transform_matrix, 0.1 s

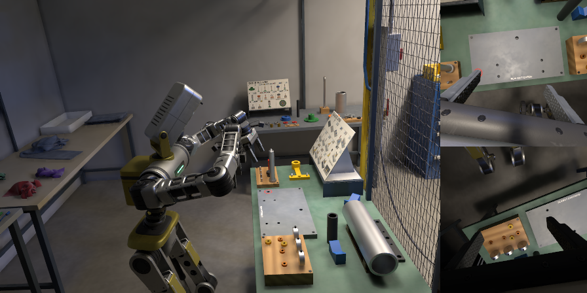R 340 38 1117, 0 0 -100, 0 100 0, 110. L 393 341 1099, 40 0 -92, -16 -98 -7, 110. Base. Camera 630 -1287 1775, -24 91 -35, 97 22 -10
right matrix: -1.000 0.000 -0.001 0.340 0.000 1.000 -0.002 0.038 0.001 -0.002 -1.000 1.117; gripper: 0.110
left matrix: 0.901 -0.160 0.403 0.393 -0.174 -0.985 -0.001 0.341 0.397 -0.069 -0.915 1.099; gripper: 0.110
base: 0.000 0.000 0.000

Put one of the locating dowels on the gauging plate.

right matrix: -1.000 0.000 0.000 0.339 0.000 1.000 0.000 0.036 0.000 0.000 -1.000 1.117
left matrix: 0.901 -0.159 0.403 0.393 -0.174 -0.985 0.000 0.340 0.397 -0.070 -0.915 1.099
base: 0.004 0.000 0.012
